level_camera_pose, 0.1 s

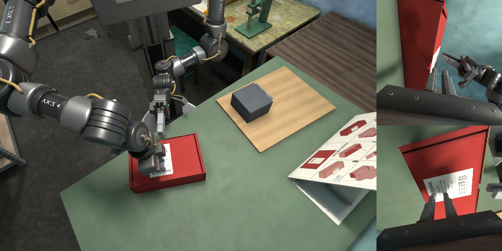R -120 620 250, 21 98 4, -18 0 98, 21. L -132 625 378, 0 11 -99, 2 -99 -11, 13. Base. Camera 727, -4 84 54, 100 5 0
R470655313521598504482500598021 L467656345500511401502401489013 B500500500

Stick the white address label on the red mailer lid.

R469654320521598504482500598028 L475649349501511401502401489052
